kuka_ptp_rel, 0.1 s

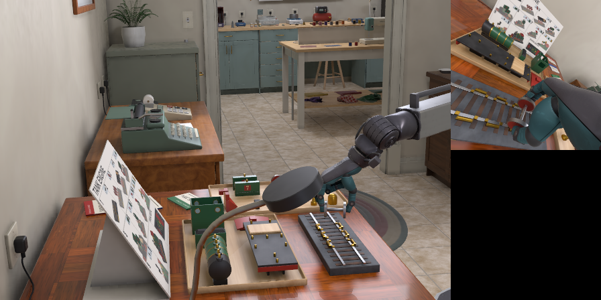R joints -22 86 226 -30 -63 54, 801 212 89, 0 -1 -100, 91 -42 0, 50, tips 15 13 122, 24 78 123, 7 78 123, -8 29 64, -17 31 56. Torso joints 586. Base. Camera 1399 1591 659, -21 -94 -26, -97 23 -3

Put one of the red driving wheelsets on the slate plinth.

PTP_REL {A1 -0.78, A2 0.00, A3 9.6, A4 1.37, A5 1.04, A6 -2.99}
GRIP(35.4)
